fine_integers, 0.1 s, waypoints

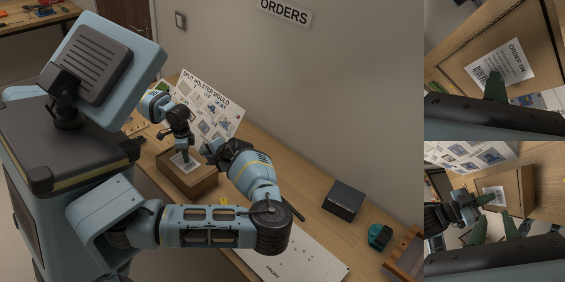R 422 -86 1055, 0 71 -71, 1 -71 -71, 30. L 424 38 946, 0 -20 -98, 70 70 -14, 0. Base. Camera -117 -680 1881, 50 53 -68, 75 -67 3
42224,-8604,105474,-23567,-176,-42,3021,42403,3756,94641,11463,28267,-2888,0,0,0,0

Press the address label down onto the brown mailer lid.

42234,-8601,105500,-23492,-255,-160,3021,42384,2269,95555,11624,28191,-2786,0,-21,9,0
